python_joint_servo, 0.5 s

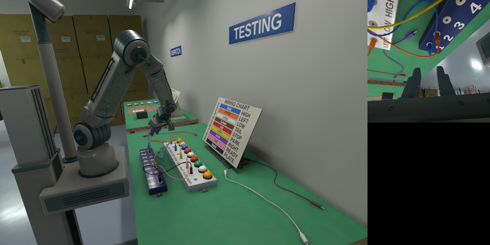R joints 40 33 64 133 15 36 -111, 340 207 157, -28 56 -78, -88 -48 -2, 27. Torso joints 487. Base. Camera 196 -852 514, 28 92 -28, 95 -30 -6
arm.servo_j([0.701, 0.582, 1.116, 2.325, 0.261, 0.636, -1.930])
arm.gripper.move(0.027)
torso.move(0.487)
base.move(0.000, 0.000, 0.000)

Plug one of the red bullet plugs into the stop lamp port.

arm.servo_j([0.286, 0.583, 1.029, 2.208, 0.363, 0.428, -1.634])
